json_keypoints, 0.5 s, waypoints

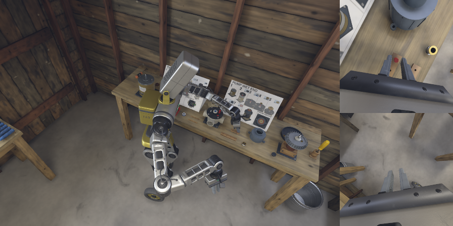R 425 -385 224, 22 -28 -94, -79 -62 0, 17. L 583 237 44, 38 0 -92, -1 -100 0, 26. Base. Camera 254 -877 1352, -14 65 -75, 97 24 2
{"right": {"points": [398.8, -351.9, 336.2, 439.2, -373.7, 223.8, 410.1, -396.6, 223.8]}, "left": {"points": [537.0, 237.2, 154.4, 582.9, 213.9, 43.6, 583.4, 259.8, 43.7]}, "base": [0.0, 0.0, 0.000]}

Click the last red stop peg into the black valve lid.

{"left": {"points": [537.0, 237.3, 141.1, 583.0, 214.2, 30.3, 583.5, 260.0, 30.5]}}
